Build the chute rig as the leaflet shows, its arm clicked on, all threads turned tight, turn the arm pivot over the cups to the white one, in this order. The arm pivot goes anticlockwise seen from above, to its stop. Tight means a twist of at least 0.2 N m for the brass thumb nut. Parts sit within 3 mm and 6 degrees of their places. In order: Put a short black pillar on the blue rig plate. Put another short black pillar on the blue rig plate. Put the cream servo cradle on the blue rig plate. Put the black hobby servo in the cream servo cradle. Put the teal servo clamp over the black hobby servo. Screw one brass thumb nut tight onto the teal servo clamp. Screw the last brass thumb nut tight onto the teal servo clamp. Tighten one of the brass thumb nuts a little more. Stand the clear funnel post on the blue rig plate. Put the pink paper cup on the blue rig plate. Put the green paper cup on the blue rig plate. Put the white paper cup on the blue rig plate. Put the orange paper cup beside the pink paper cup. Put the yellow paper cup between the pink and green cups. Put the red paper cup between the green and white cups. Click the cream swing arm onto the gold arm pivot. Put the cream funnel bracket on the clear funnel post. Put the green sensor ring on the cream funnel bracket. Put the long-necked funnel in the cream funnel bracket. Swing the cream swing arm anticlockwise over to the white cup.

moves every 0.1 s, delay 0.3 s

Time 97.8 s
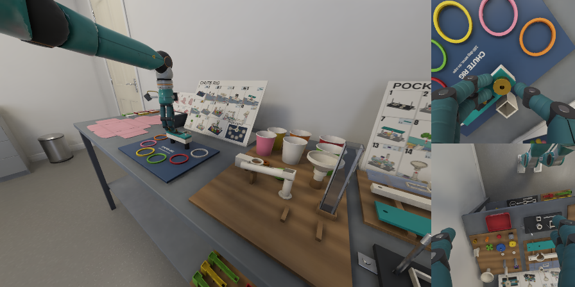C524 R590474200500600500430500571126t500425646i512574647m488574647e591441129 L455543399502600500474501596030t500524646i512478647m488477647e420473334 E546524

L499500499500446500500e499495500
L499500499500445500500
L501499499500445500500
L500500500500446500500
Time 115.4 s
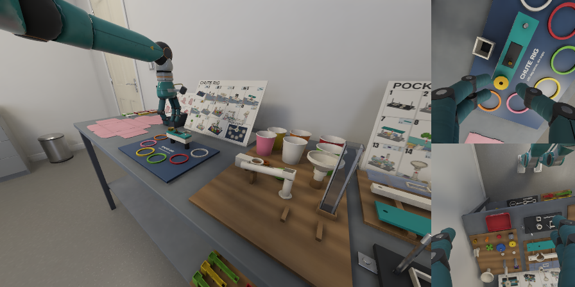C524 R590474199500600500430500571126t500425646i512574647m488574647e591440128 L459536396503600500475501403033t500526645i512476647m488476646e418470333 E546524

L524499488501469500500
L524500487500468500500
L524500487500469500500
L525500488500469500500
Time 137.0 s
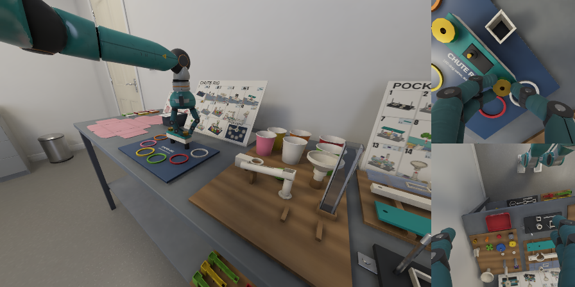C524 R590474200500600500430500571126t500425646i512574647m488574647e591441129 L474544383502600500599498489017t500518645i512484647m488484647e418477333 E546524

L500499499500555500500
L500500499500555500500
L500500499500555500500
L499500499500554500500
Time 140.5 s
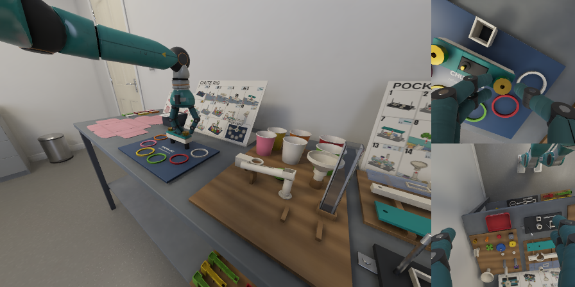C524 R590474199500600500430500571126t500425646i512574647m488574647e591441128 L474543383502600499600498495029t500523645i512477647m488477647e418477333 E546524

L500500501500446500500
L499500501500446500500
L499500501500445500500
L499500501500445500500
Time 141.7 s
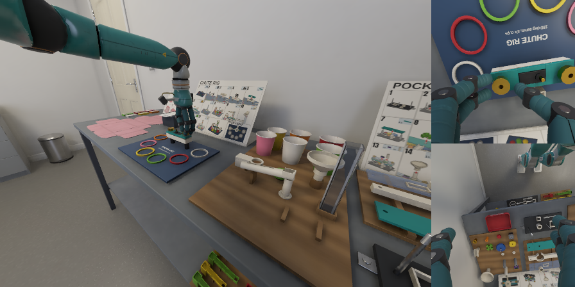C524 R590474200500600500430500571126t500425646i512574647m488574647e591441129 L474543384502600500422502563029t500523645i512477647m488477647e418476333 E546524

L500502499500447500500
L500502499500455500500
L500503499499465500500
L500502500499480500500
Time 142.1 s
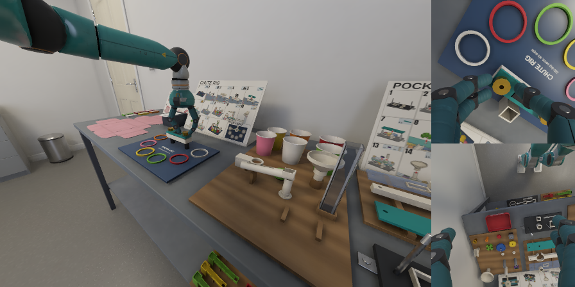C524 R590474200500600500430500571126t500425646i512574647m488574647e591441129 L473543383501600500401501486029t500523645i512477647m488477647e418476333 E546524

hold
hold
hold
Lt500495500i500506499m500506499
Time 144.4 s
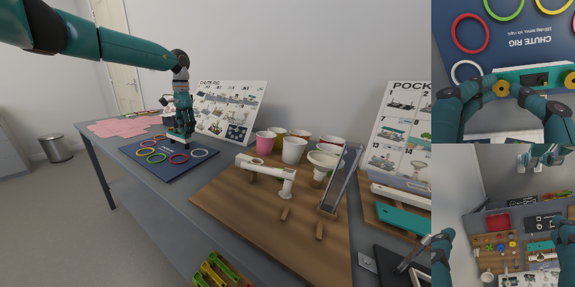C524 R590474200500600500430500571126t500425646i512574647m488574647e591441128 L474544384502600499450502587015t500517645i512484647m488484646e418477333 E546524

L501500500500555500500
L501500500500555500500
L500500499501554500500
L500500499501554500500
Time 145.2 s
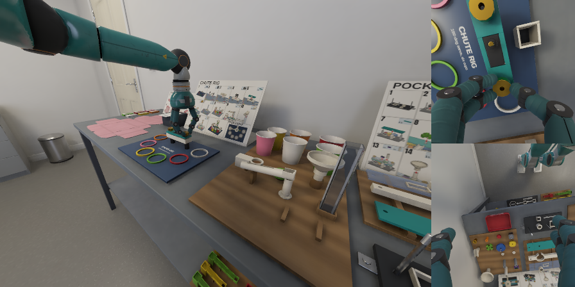C524 R590474200500600500430500571126t500425646i512574647m488574647e591441128 L474544383502600499591498541015t500517645i512484646m488485646e418477333 E546524

L500500499500554500500
L500500499500554500500
L500500499500555500500
L499500499500555500500
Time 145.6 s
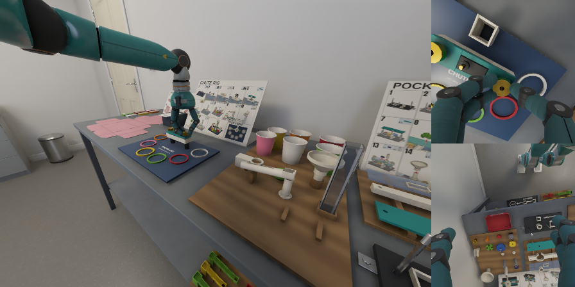C524 R590474199500600500430500571126t500425646i512574647m488574647e591441128 L474544383502600499591498460015t500517645i512484647m488485646e418477333 E546524

L499500499500554500500
L499500499500554500500
L499500500500555500500
L499500500500555500500
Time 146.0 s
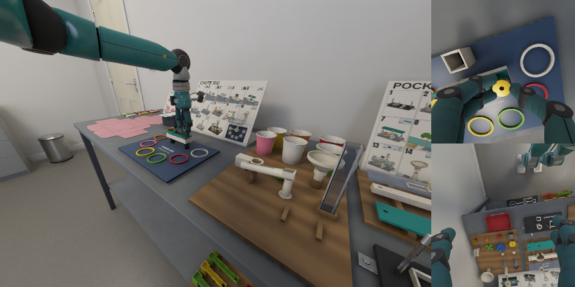C524 R590474200500600500430500571126t500425646i512574647m488574647e591441128 L474544383502600499532499405015t500517645i512484647m488485646e418477333 E546524

L499500500501550500500
L499500500501541500500
L499499500500527500500
L500499500500512501500
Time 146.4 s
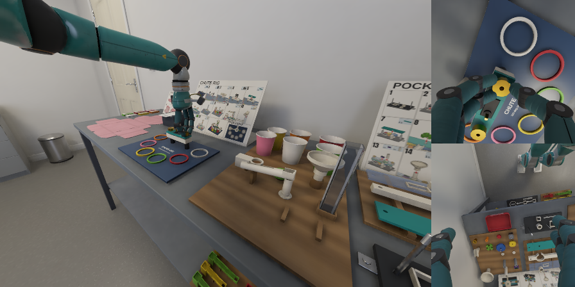C524 R590474200500600500430500571126t500425646i512574647m488574647e591441128 L474544383502600500453501411015t500517645i512484647m488485646e418476333 E546524

hold
L500500500500500500500
hold
Lt500495499i500504499m500504499
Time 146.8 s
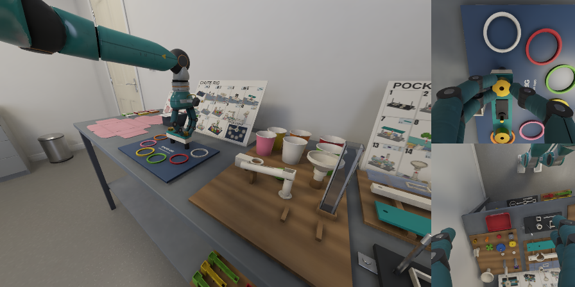C524 R590474200500600500430500571126t500425646i512574647m488574647e591441128 L474544383501600500433501426015t500517645i512484647m488485646e418476333 E546524

Lt500499500i500501500m500501500
Lt500502500i500498500m500498500
Lt500503500i500497500m500497500
Lt500504500i500496500m500496500
Lt500505500i500494500m500494500
Lt500503500
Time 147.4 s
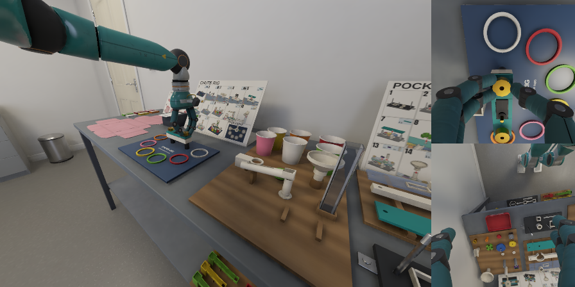C524 R590474200500600500430500571126t500425646i512574647m488574647e591441129 L474544383502600500433501426019t500519645i512482647m488483647e418476333 E546524

Li500497500m500497500
Lt500501500
hold
L500499500500493500500
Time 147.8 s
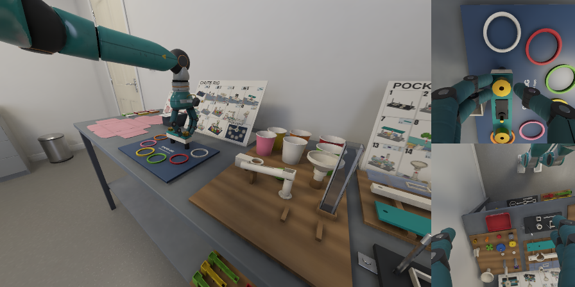C524 R590474200500600500430500571126t500425646i512574647m488574647e591441129 L474544383502600500433501426029t500523645i512477647m488477647e418476333 E546524

L500497499500480500500
L501496499500465500500
L501498500500454500500
L501500500500448500500
L501500500500446499500
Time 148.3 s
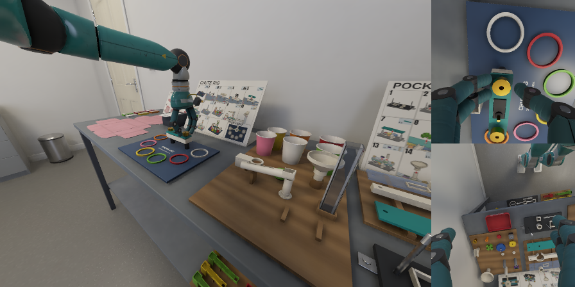C524 R590474200500600500430500571126t500425646i512574647m488574647e591441128 L474544383501600500451500413029t500524645i512477647m488477647e418476333 E546524

L501500500500445499500
L500500500499445500500
L500500501499446500500
L501500501500446500500
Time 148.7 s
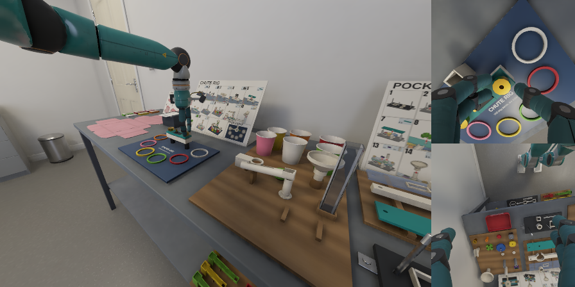C524 R590474200500600500430500571126t500425646i512574647m488574647e591441129 L474543383502600500527499404029t500524645i512477647m488477647e418476333 E546524

L501500501500446500500e501496500
L501500501500446500500
L500499501500445500500
L499501500500445500500
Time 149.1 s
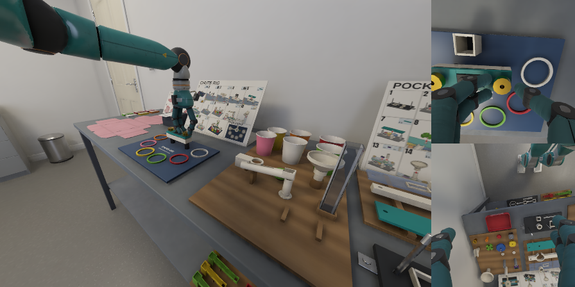C524 R590474200500600500430500571126t500425646i512574647m488574647e591441128 L474543383502600499589498455029t500524645i512477647m488477647e418476333 E546524

L499500501500446500500
L500500501500446500500
L500500501500445500500
L500500500500445500500
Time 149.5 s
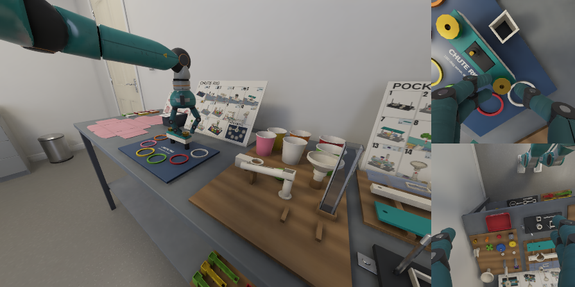C524 R590474200500600500430500571126t500425646i512574647m488574647e591441128 L474544383502600499593499536029t500524645i512477647m488477647e418476333 E546524

L499500500500446500500
L499500500500446500500
L499500500500445500500
L499500500500446499500
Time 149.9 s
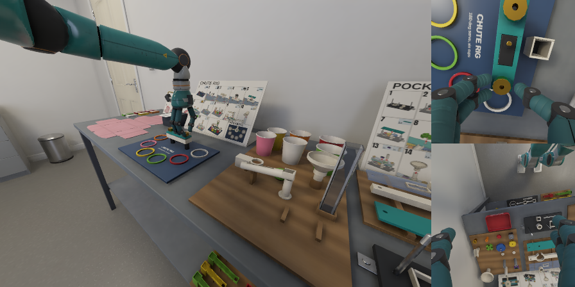C524 R590474200500600500430500571126t500425646i512574647m488574647e591441128 L474544384502600500536500593029t500524645i512477647m488477647e419476333 E546524

L499499500500446499500
L499499500500445500500
L499500499499445500500
L500501499499446500500
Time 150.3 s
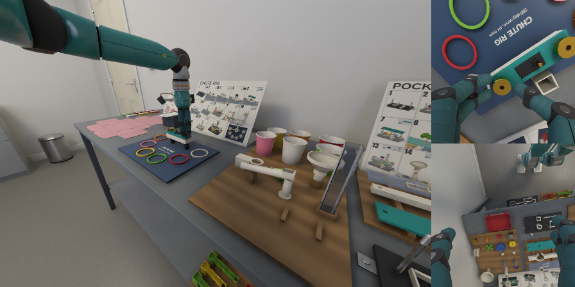C524 R590474200500600500430500571126t500425646i512574647m488574647e591441128 L474544384502600500456501590029t500524645i512477647m488477647e418476333 E546524

L500501499500446500500
L500501499500446500500
L499502500500450500500
L500503500500459500500
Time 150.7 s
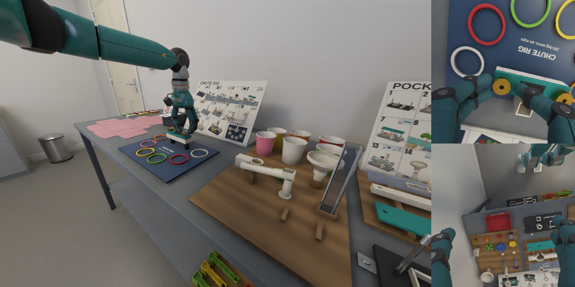C524 R590474200500600500430500571126t500425646i512574647m488574647e591441128 L474544383502600499404502527029t500524645i512477647m488477647e418476333 E546524

L500503499500473500500
L500501499500488500500
L500500500
hold
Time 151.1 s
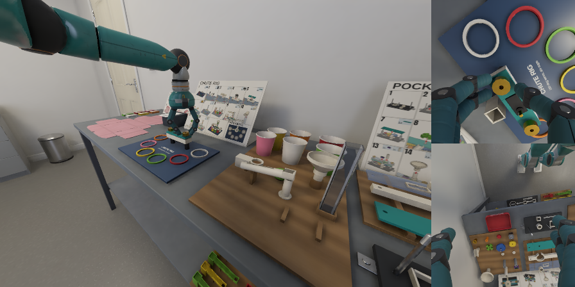C524 R590474200500600500430500571126t500425646i512574647m488574647e591441128 L473544383501600500408501461029t500524645i512477647m488477647e418477333 E546524

hold
Lt500495500i500506500m500505500
hold
Li500506500m500505500
Lt500495500i500506500m500506500
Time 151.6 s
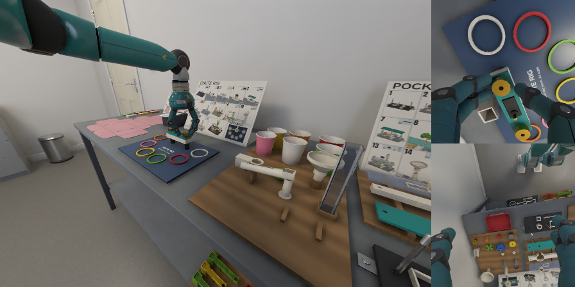C524 R590474200500600500430500571126t500425646i512574647m488574647e591441128 L473545383501600500410501455028t500523645i512478647m488478647e418477333 E546524

Li500502499m500501499
Lt500499500i500503499m500502499
Lt500495498i500505498m500505498
Lt500491496i500509497m500508497
L500500500500507500500t500490496i500510497m500509497
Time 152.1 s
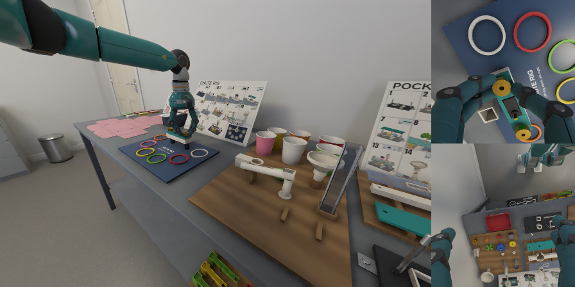C524 R590474200500600500430500571126t500425646i512574647m488574647e591441128 L473545383501600500410501456019t500518646i512482647m488482647e418477333 E546524

L500500500500521500500t500490496m500509497
L500500500500535500500
L500500501500546500500
L500500501500552500500
L500499501500554500500
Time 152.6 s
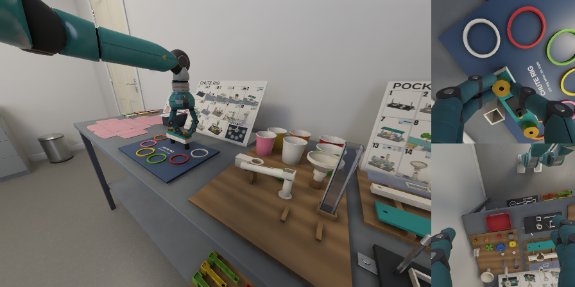C524 R590474200500600500430500571126t500425646i512574647m488574647e591441128 L473545383501600500401501484017t500517645i512484647m488483646e418477333 E546524

L500499501500555500500
L501500500500555500500
L501500500500555500500
L501499500500555500500
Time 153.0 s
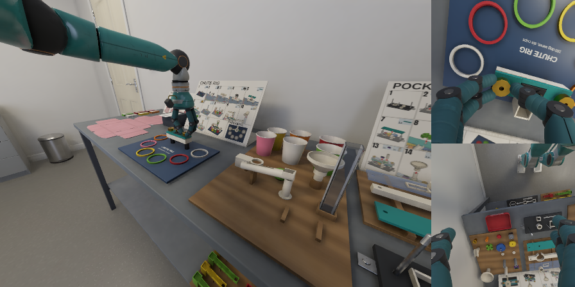C524 R590474200500600500430500571126t500425646i512574647m488574647e591441128 L474545384502600499421502561017t500517645i512483647m488483646e418477333 E546524

L501499500501554500500
L501500500501554500500
L501499500501555501500
L501499500500555501500
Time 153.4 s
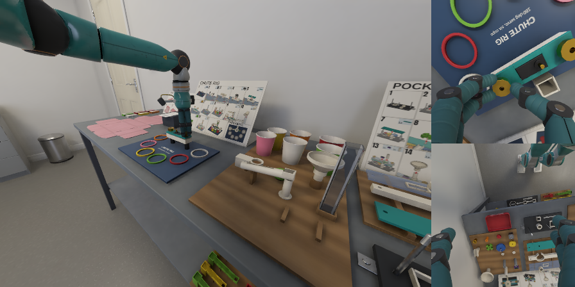C524 R590474200500600500430500571126t500425646i512574647m488574647e591441128 L474545384502600499491501600017t500518645i512484647m488483646e419477333 E546524

L501500499500555500500
L500499499500555500500
L500499499500554500500
L500500499500554500500
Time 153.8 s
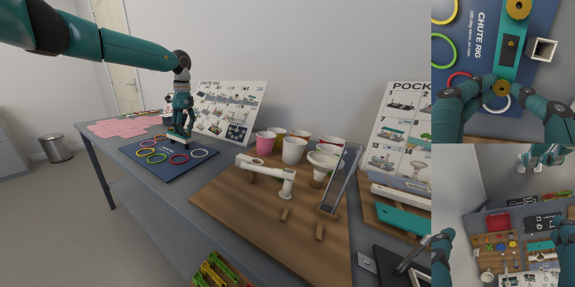C524 R590474200500600500430500571126t500425646i512574647m488574647e591441128 L474545384501600499568499573017t500518645i512484647m488483646e419477333 E546524

L500499499500555500500
L500499499500555500500
L500499499500555500500
L500499499500554500500
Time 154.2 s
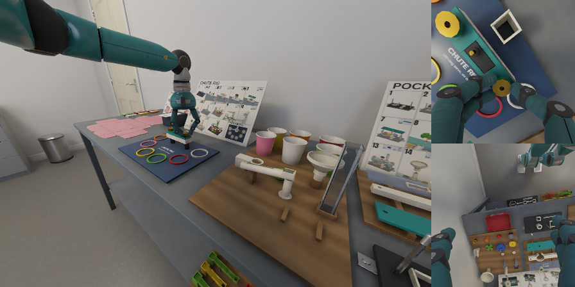C524 R590474199500600500430500571126t500425646i512574647m488574647e591441128 L474545383501600499600499499017t500518645i512484647m488484646e419477333 E546524

L500500499500554500500
L499500499500555500500
L499499499500555500500
L499499500500555500500
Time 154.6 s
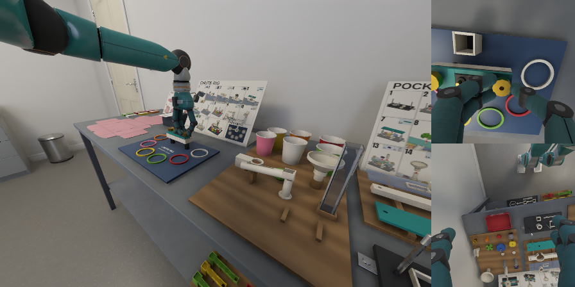C524 R590474200500600500430500571126t500425646i512574647m488574647e591441128 L474545383501600499567499425017t500518645i512484647m488484646e418477333 E546524

L499500500500555500500
L499500500500554500500
L499499500500549500500
L499499500500541500500
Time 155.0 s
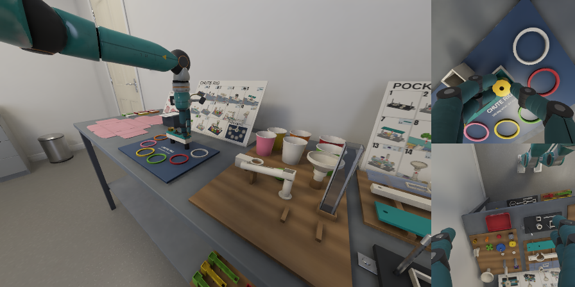C524 R590474199500600500430500571126t500425646i512574647m488574647e591441128 L474545383502600499489500401017t500518645i512484647m488484646e418477333 E546524

L500500500500528500500
L500499500500512500500
hold
hold
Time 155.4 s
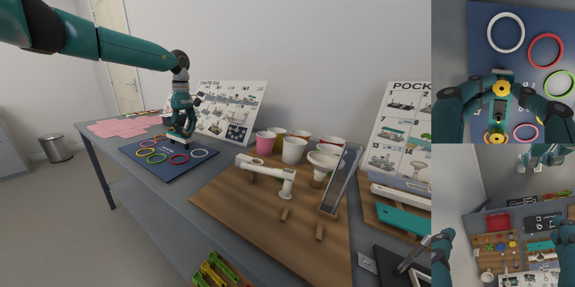C524 R590474200500600500430500571126t500425646i512574647m488574647e591441128 L474545383502600499434501425017t500518645i512484647m488484646e418476333 E546524

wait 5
Lt500495498i500505498m500504499
Lt500499500i500501500m500501500
Lt500502500i500498500m500498500
Lt500503500i500497500m500497500
Lt500504500i500496500m500496500
Li500496500m500496500
Li500496500
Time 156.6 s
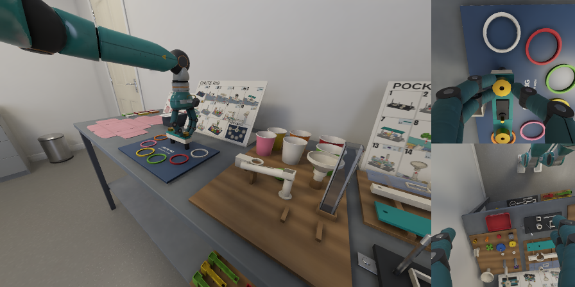C524 R590474199500600500430500571126t500425646i512574647m488574647e591441128 L474545383502600499433501426021t500520645i512482647m488482647e418476333 E546524

hold
Lt500501500i500499499
hold
L500499500500493500500
